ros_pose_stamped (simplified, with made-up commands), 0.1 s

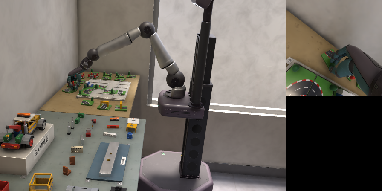R 680 66 28, 0 0 -100, 100 2 0, 10, tips 15 34 125, 24 60 125, 6 60 125, -10 40 66, -21 39 59. Base. Camera 197 1762 623, 3 -94 -34, -100 -6 6
pose: {position: {x: 0.6798, y: 0.0663, z: 0.0280}, orientation: {x: -0.700, y: -0.714, z: -0.001, w: 0.001}}
gripper: {position: 0.0104}
thumb: {thumb_x: 0.0152, thumb_y: 0.0343, thumb_z: 0.1247}
index: {index_x: 0.0240, index_y: 0.0595, index_z: 0.1254}
middle: {middle_x: 0.0063, middle_y: 0.0600, middle_z: 0.1251}
ring: {ring_x: -0.0096, ring_y: 0.0402, ring_z: 0.0658}
little: {little_x: -0.0211, little_y: 0.0389, little_z: 0.0593}
base: {forward: 0.0000, left: 0.0000, turn_left: 0.000}

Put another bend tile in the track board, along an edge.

pose: {position: {x: 0.6798, y: 0.0664, z: 0.0264}, orientation: {x: -0.700, y: -0.715, z: 0.000, w: 0.001}}
gripper: {position: 0.0044}
thumb: {thumb_x: 0.0152, thumb_y: 0.0383, thumb_z: 0.1227}
index: {index_x: 0.0230, index_y: 0.0575, index_z: 0.1244}
middle: {middle_x: 0.0063, middle_y: 0.0580, middle_z: 0.1241}
ring: {ring_x: -0.0096, ring_y: 0.0402, ring_z: 0.0654}
little: {little_x: -0.0206, little_y: 0.0390, little_z: 0.0586}
base: {forward: 0.0001, left: -0.0001, turn_left: 0.000}
